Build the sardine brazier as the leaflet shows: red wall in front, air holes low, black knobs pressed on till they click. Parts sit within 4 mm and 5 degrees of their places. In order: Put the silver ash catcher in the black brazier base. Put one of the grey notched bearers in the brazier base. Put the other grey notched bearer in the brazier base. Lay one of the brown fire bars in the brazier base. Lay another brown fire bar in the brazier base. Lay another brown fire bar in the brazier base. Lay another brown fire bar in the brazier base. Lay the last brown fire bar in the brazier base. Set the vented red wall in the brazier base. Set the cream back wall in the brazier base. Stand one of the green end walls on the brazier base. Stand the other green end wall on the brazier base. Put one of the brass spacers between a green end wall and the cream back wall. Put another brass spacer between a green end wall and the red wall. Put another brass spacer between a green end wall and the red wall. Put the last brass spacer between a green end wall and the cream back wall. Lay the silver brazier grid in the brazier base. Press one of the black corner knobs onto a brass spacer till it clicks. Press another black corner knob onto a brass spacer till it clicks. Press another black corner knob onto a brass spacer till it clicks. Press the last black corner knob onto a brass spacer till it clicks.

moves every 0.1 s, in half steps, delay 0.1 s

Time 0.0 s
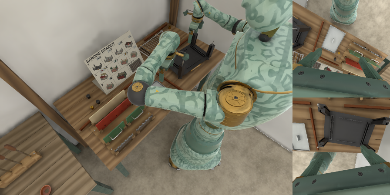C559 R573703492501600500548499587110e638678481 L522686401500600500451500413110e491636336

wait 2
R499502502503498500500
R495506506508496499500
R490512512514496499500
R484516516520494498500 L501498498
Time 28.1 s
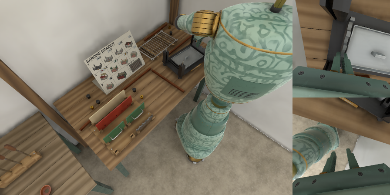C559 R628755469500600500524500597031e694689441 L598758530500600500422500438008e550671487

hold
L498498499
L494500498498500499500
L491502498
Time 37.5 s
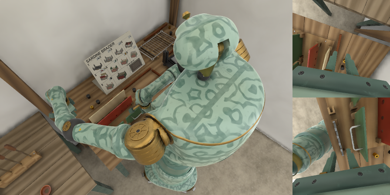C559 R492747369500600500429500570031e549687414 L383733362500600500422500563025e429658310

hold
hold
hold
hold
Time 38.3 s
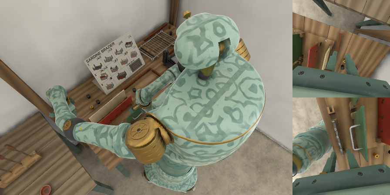C559 R492749368500600500429500570031e549687412 L384733363500600500422500563025e429658311

R474596466
R485584480
R495562493
R500534500
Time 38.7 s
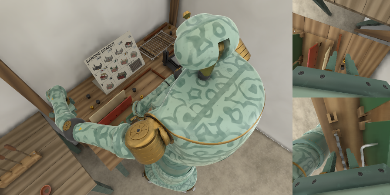C559 R487767361500600500428500570031e544691400 L384733363500600500422500563025e429658311

R500512500
hold
hold
R500498500500500500469
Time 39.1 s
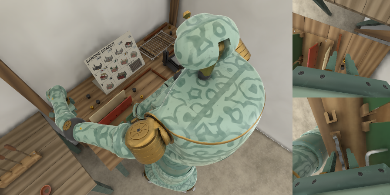C559 R487771361500600500428500570031e544692398 L384733363500600500422500563025e429658311

hold
hold
hold
R500496500
R500482500
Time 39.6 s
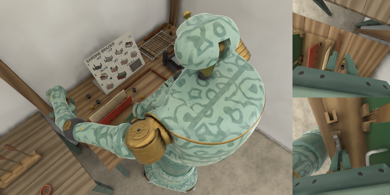C559 R487771361500600500428500569008e544692398 L384733363500600500422500563025e429658311

R500462500
R500438500
R502420501500498500500
R504410508500492500500
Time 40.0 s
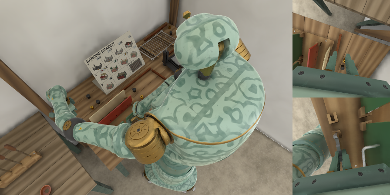C559 R487765361500600500428500570008e545691400 L384733363500600500422500563025e429658311

R510408516501484498500
R524408543501476498500
R541410570500470500500
R554426591500468500500
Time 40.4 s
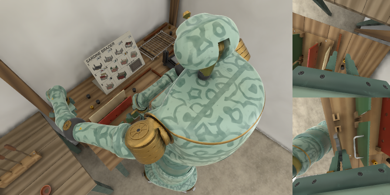C559 R490744367499600500420499560008e548685415 L384733363500600500422500563025e429658311

R560440604501466498500
R564456607501466498500
R565464610501468498500
R566468612501468498500
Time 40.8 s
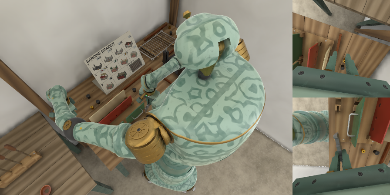C559 R500733385499600500409499542008e559679429 L384733363500600500422500563025e429658311

R566468614501466498500
R565468613500468500500
R563470612500468500500
R565470613503468500500
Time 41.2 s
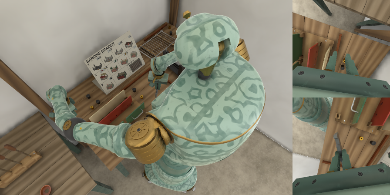C559 R514727408499600499402500520008e578669441 L384733363500600500422500563025e429658311

R565470613503468500500
R565468613503468500500
R563468612503468500500
R563468612503468500500
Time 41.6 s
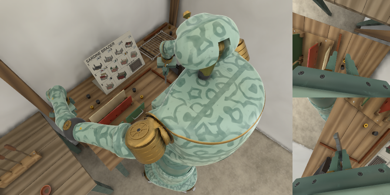C559 R527721432500600499400499497008e597658445 L384733363500600500422500563025e429658311

R563468612500466500500
R565472610500466500500
R563476612503468500500
R563490612504468501500
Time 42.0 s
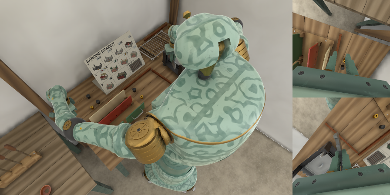C559 R540716455500600499404499473008e610649445 L384733363500600500422500563025e429658311

R563510609503468500500
R556546595503468500500
R544578578503468500500
R527606549503470500500
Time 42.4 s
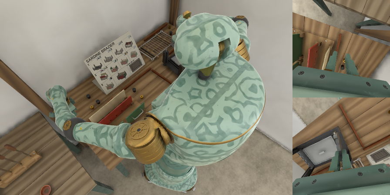C559 R553721480500600499413499450008e613649444 L384733363500600500422500563025e429658311

R512620523503474500500
R503626505503484500500
R500618497
R499596494
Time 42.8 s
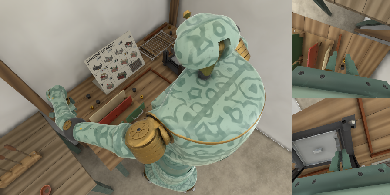C559 R556742485500600499422500438008e607659443 L384733363500600500422500563025e429658311

R498570496
R498536496
R497512495
hold
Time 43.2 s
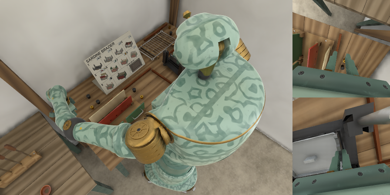C559 R556758485500600500422500438008e600667440 L384733363500600500422500563025e429658311

hold
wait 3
R498496499
hold
hold
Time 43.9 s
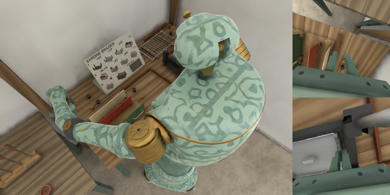C559 R556758484500600500422500437008e600667440 L384733363500600500422500563025e429658311

hold
R500500497
R500504497
R500508497500500497500
R500508497
R500508500
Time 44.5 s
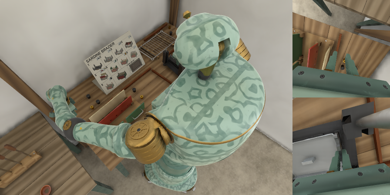C559 R556759484501600500422500437008e599668440 L384733363500600500422500563025e429658311

R500508500
R501508498
R501508498
R500508500
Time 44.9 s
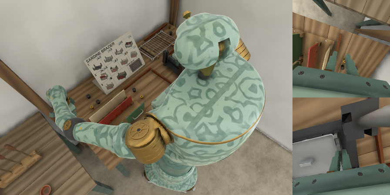C559 R556762484502600499422501437008e598669439 L384733363500600500422500563025e429658311

R500508500
R500506500
hold
R501502498
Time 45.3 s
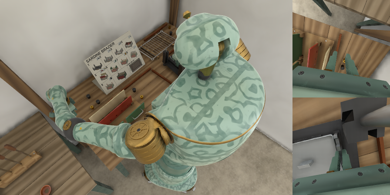C559 R556764484502600499422501437008e596670439 L384733363500600500422500563025e429658311

hold
hold
R501500498
R501500498500500500514
hold
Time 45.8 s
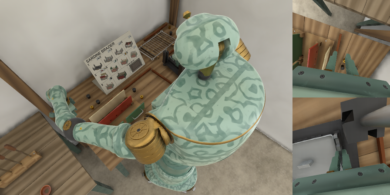C559 R556764484502600500422501437008e596670439 L384733363500600500422500563025e429658311

hold
hold
hold
R500488500 L500476500
R501476498 L501444498
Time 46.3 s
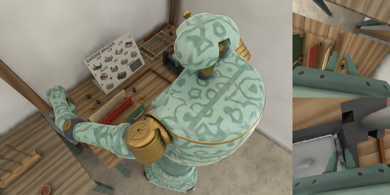C559 R556764484502600499422501437022e596670439 L384733363500600500422500563025e429658311

R501458498 L501408498
R501446498500500500512 L500386497
R483432499500514500500 L498372499
R461424497499534502500 L500370500
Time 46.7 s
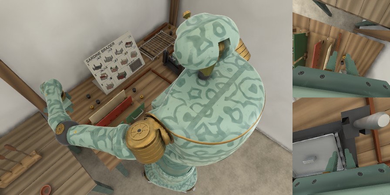C559 R556756484502600500422501437027e601666440 L384716363499600500422499563025e425651305

R436414496499550502500 L500384500
R416410495500560500500 L501408498
R403410495500564500500 L501446498
R397408493500564500500
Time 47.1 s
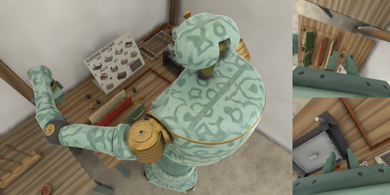C559 R544739483501600500406501465034e599661444 L384693363499600500422499563025e421641302

R397410493497564500500 L500496500
R397412493497566500500
R397414493500566500500
R399416494501564498500
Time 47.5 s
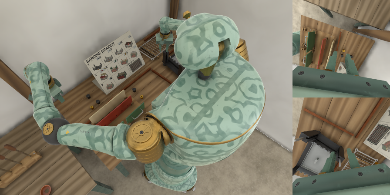C559 R520718482500600499401500517034e581655448 L384690363500600500422500563025e421640302

R399414494500564500500
R400416493500564500500
R413426493500556500500
R431442495500544500500
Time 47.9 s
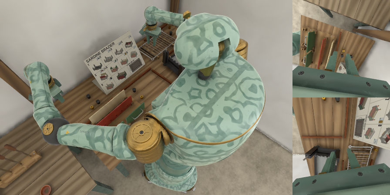C559 R501703480500600500416500554034e566649449 L384690363500600500422500563025e421640302

R458464497502528501500
R484484500
R500496500
R503500500
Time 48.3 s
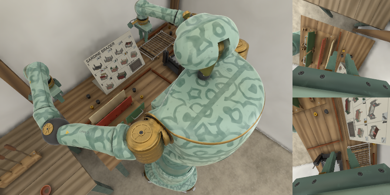C559 R491695480500600500429500571034e556643447 L384691363500600500422500563025e421640302

hold
hold
hold
R503506500e499502502 L501506498e498502499
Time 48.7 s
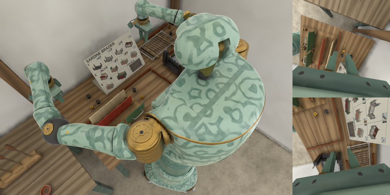C559 R491695480500600500429500571034e556643447 L384691363500600500422500563025e421640302

R502516501e499514502 L501514498e497514500
R500526500e499530502 L500526500e497528500
R498534499e499542502 L500534500e497540500
R500542500e500546503 L500542500e497544500
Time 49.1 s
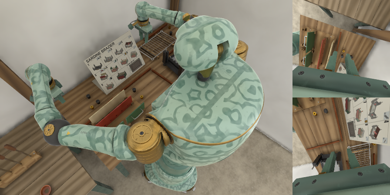C559 R491699480500600500429500571034e556649447 L384695363500600500422500563025e421645302

R503548500e500548503 L501550498e497548500
R501542498e500544503 L503544500e497544500
R501538498e499540504 L502536501e497540500
R500534500498500499500e499538504 L500532500e494536501
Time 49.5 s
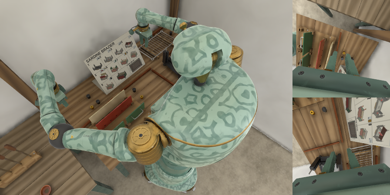C559 R491708480500600500429500571034e556656448 L384703363500600500422500563025e421652302

R500538500e501542506 L501538498e493542499
R500540500e502546507 L501540498e494546498
R501542498e505548507 L500544500e494546501
R501540498e504544508 L500540500e494542501
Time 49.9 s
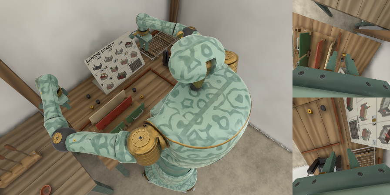C559 R491716480501600500429501571034e556665449 L384711363500600500422500563025e420661301

R501542498e504546508 L501542498498500499500e493544499
R500546500e504548508 L501544498e493548499
R500544500e504548508 L500544500e493548496
R500542500e504548508 L500544500e493546496
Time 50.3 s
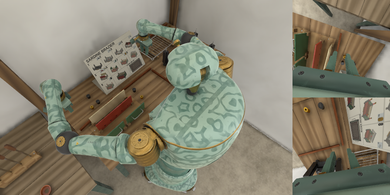C559 R491725480501600500429501571034e557675450 L384721363500600499422501563025e418670301

R501540498e504546508 L501542498e493546496
R501540498e504544508 L501540498e493544496
R500538500e502542510 L498538499e493542496
R500542500e504544511 L500542500e491544495
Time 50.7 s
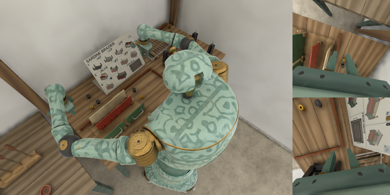C559 R491734480501600500429500571034e558684452 L384729363500600499422501563025e417680300

R501546498e504548511 L500546500e491548495
R501546498e504548511 L501546498e491548495
R503542500e504546511 L501542498e491546495
R502540501e504542511 L501538498e491542495
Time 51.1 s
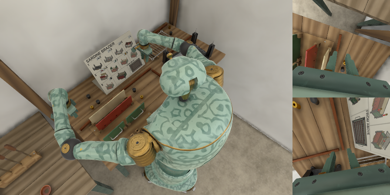C559 R491743480501600500429501571034e558694455 L383739363500600499422501563025e415690300

R500540500e504542511 L500538500e490542497
R501542498e503544513 L500542500e490544497
R501540498e504544514 L500542500e489544494
R501538498e504542514 L501540498e489542494
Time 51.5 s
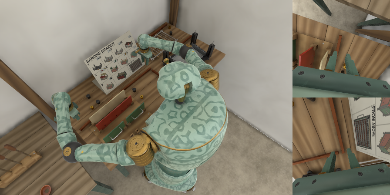C559 R491753480501600500429500571034e559705458 L383749363500600499422501563025e412701299

R501536498e504538514 L501536498e489540494
R501528498e506534515 L501528498e488536493
R501518498e504524514 L501518498e491526495
R501508498500500500500
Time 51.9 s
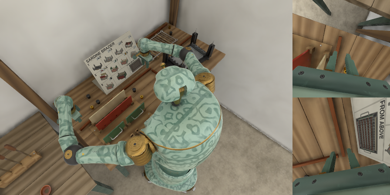C559 R491759480500600500429500571034e560711460 L384755363500600499422500563025e410707298

L501498498502500501500
hold
hold
hold
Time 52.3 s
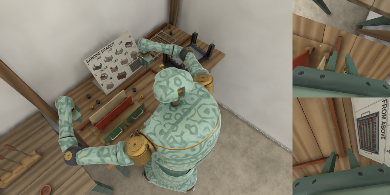C559 R491760480500600500429500571034e561712461 L384755363500600500422500563025e410708297

L500502500
R490502490
R469510469
R445518447
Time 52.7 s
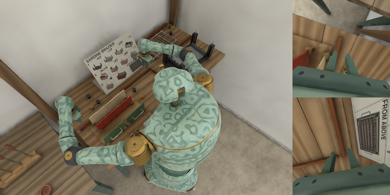C559 R490761478500600500429500571034e558713460 L384756363500600500422500563025e410708297

R429526429
R429540429
R442558442
R464564462
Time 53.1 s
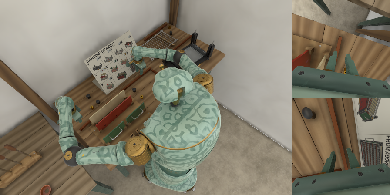C559 R476768465501600500429500571034e546717456 L384756363500600500422500563025e410708297

R484558484500502503500
R497538497
R503518500
hold
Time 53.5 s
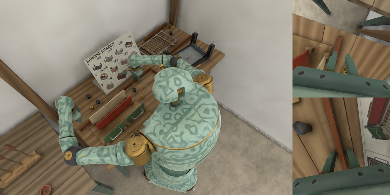C559 R473778462500600500430500571034e545722453 L384756363500600500422500563025e410708297

hold
R500498500
R500498500500500500466
hold
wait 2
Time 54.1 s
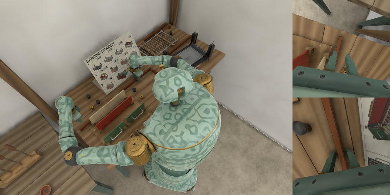C559 R473778462500600500430500571034e545722453 L384756363500600500422500563025e410708297

hold
hold
hold
hold
R503484500 L504504508495500493500
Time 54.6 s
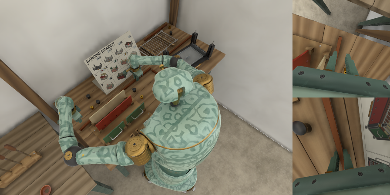C559 R473778462500600500430500571014e545722453 L384756363500600500422500563025e410708297

R503454500 L507512524486500483500
R503418505 L509516536479500475500
R510386510500502500500 L511518537476500472500
R519372518 L510512529484500479500
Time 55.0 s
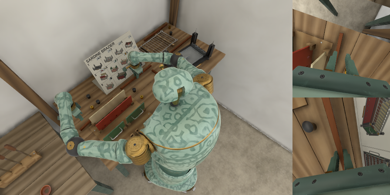C559 R474768462500600500430500571014e546718455 L385759368513599489423517562025e410708308

R527370530500502500500 L507504514492500491500
R541384544500502500500
R556398561500504500500
R569420577
